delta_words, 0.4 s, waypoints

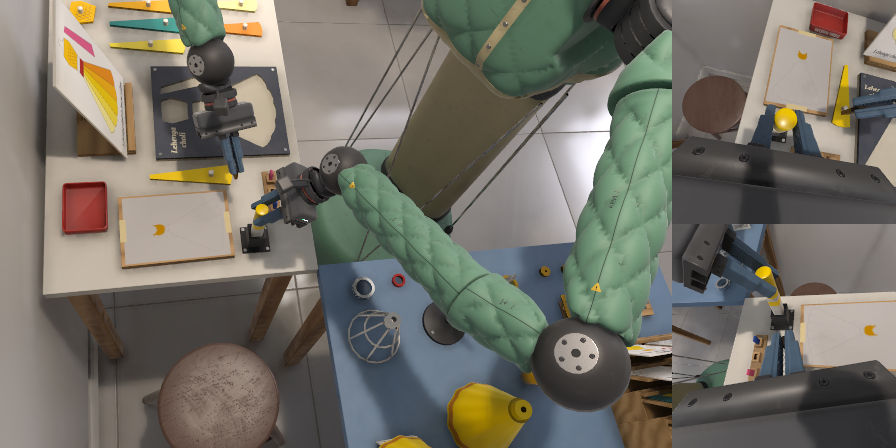R 21 1032 586, 31 64 -70, -91 0 -41, 5. L 75 1036 490, -64 76 -12, -18 0 98, 24. Camera 1171, 20 89 41, 98 -22 0

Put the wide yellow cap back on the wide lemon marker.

R left 2 down 1 near 1 tipaway 0 close 5 L left 2 down 1 near 1 tipaway 0 close 24
